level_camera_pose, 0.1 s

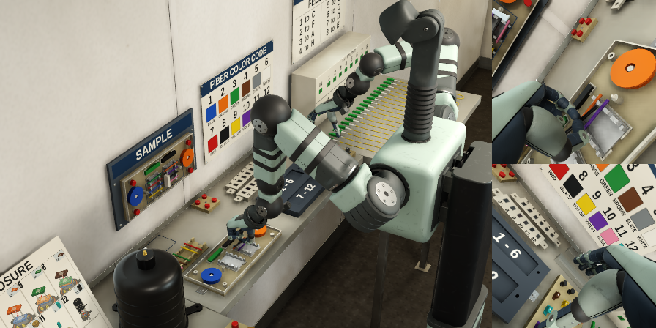R 217 1017 1864, 0 100 0, -85 0 52, 81, tips 13 -10 103, 18 89 104, 3 90 105, -11 90 102. L -38 1159 1495, -3 100 2, 81 3 -59, 0, tips 14 -33 90, 16 -46 92, 6 -37 55, -8 -35 49. Base. Camera 1194, -1 52 85, 100 2 0
R554754716500600500415500552081t500500500i500500500m500500500r500500500 L491790624497600502581503441000t500500500i500500500m500500500r500500500 B500500500

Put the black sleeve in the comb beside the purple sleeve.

L494790624497600502587503451000t501496498i500503498m500500501
